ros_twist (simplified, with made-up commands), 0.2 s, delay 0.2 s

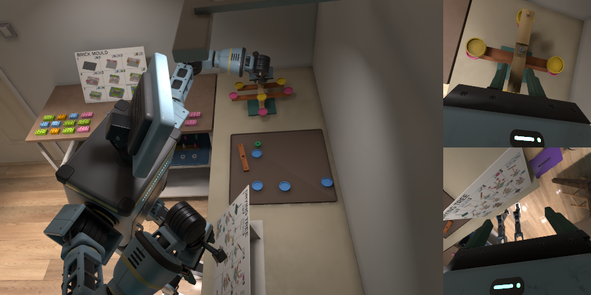R 431 -199 403, 0 0 -100, 0 -100 0, 110. L 250 789 215, -23 50 -83, 92 40 -2, 40. Base. Camera 727 -471 1274, -35 56 -75, 91 39 -12

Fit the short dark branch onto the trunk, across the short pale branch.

right_twist: {linear: {x: 0.000, y: 0.000, z: 0.000}, angular: {x: 0.00, y: 0.00, z: 0.00}}
right_gripper: {position: 0.110}
left_twist: {linear: {x: 0.014, y: -0.035, z: 0.053}, angular: {x: 0.00, y: 0.00, z: -0.09}}
left_gripper: {position: 0.040}
cmd_vel: {linear: {x: 0.000, y: 0.000}, angular: {z: 0.00}}
